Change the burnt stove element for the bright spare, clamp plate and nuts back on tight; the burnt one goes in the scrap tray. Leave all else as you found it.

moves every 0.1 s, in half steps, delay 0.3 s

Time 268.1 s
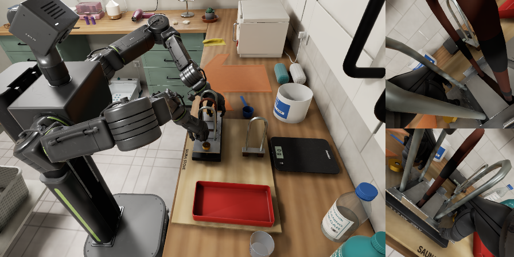C543 R499657401500600500599500488018t512518604i513560605m505537563r492534556l482533550e466578337 L518657436500600500401500512018t513482605i513439605m505463562r492466556l482467550e460590504

R512498435 L484500561
R506500434 L488502567i499507500
R469500458t491507500e484490463 L522502541i499515499
R431498484t488515500e489484489 L564498500i500515499
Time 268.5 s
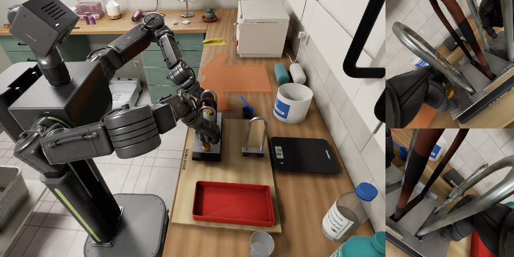C543 R510657395499600501599501488022t520514605i513561605m505537563r492534556l482533550e465580330 L508656441501600499401501513023t513482605i515430606m505463562r492466556l482467550e451591512

R437500520t490517498e501486522 L566498462i500503500
R469500546t496505499e513496545 L535500446i500498500
R482500565t499499500e518502559 L512498439
R484498569t502497501i502494500e518504559 L504498440t506495500
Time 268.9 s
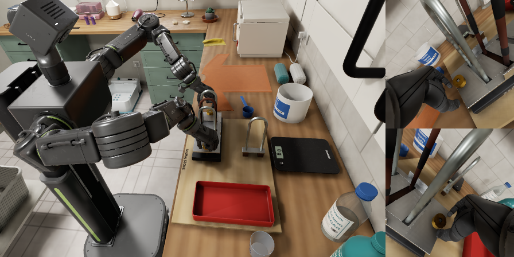C543 R503657389500600501599500488019t514517605i513561605m505537563r492534556l482533550e463578326 L513657447500600500401500513017t513482605i513442605m505463562r492466556l482467550e453592511

R520498541i503487499e514510537 L465496458t514490501
R566498500t501499500i502487499e509514510 L429496486t517482501
R564500462i500497500 L437498520t510483499
R531500446i499501501 L467500548t501497499
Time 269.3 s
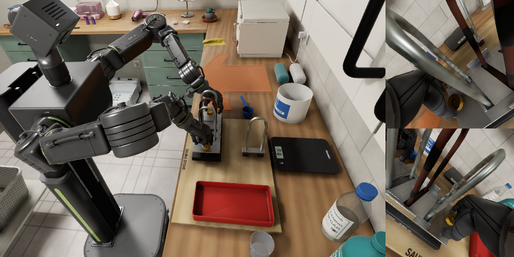C543 R501657400500600500599500488020t512519605i512565606m505537563r492534556l482533550e466578336 L516657439500600500401500513032t504496604i513440605m505463562r492466556l482467550e458590505

R510498439i499502500 L482500563t497502500
R506498438 L486500567
R467498458t486507500 L522500541i499514499e487500511
R429498482t485514499i500501500 L566498500t499502500i500514499e529490474
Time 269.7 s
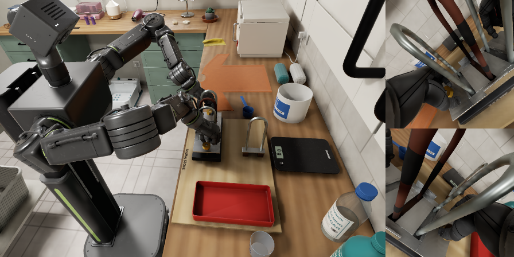C543 R510657394499600501599501488022t522514605i513560606m505537563r492534556l482533550e465579330 L508656441501600499401501513019t516478604i515430606m505463562r492466556l482467550e451592513

R437502516t488517498 L566498462t499501500i500503500e551480451
R470502544t498504499 L533500444i499499500e547488453
R484500565t501499500 L512498439e545490451
R484496571t503497501i501495500 L504498440t506495500i500499500e543492451
